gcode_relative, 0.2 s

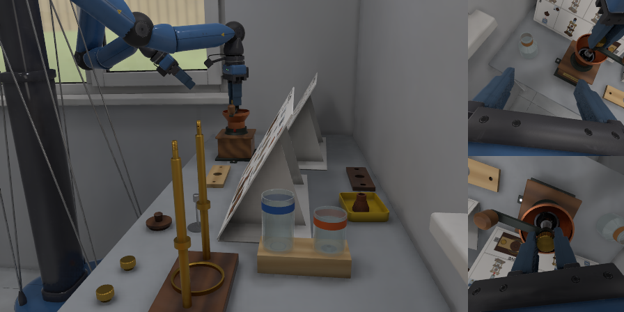R 529 168 195, -1 0 -100, -53 85 0, 27. L 352 222 258, 63 32 -71, 38 -92 -8, 94. Base. Camera 774 -1148 397, -18 94 -28, 98 18 -3

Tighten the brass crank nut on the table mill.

T1 G91 G1 X0.4 Y-0.7 Z-0.1 A0.0 B0.3 C-25.6 S0.0
